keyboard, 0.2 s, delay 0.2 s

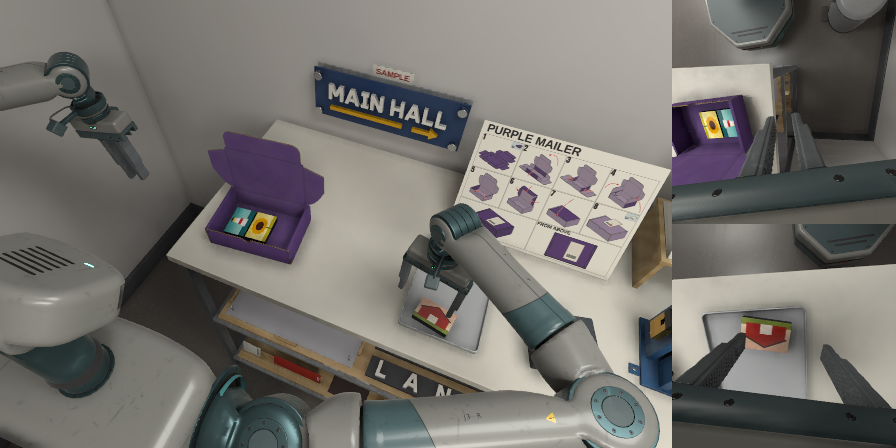R 210 836 437, -1 100 0, -81 -1 58, 110. L -476 721 707, 17 98 -5, -94 18 30, 24. Base. Camera 924, 1 79 61, 100 -1 0

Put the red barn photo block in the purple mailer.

-
